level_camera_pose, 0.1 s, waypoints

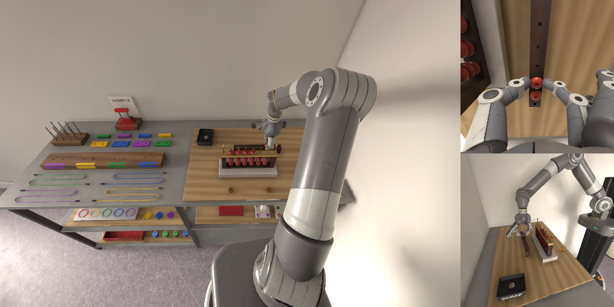R 199 695 670, 0 100 5, -2 -5 100, 22, tips 0 -25 176, 30 114 165, 0 20 178, -30 113 167. Base. Camera 774, 0 76 65, 100 0 0
R550674418500600505498495600022t500500500i500500500m500500500r500500500 B500500500

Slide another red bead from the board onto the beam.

R549660416500600506498494600007t500508497i500490507m500488496r500492504
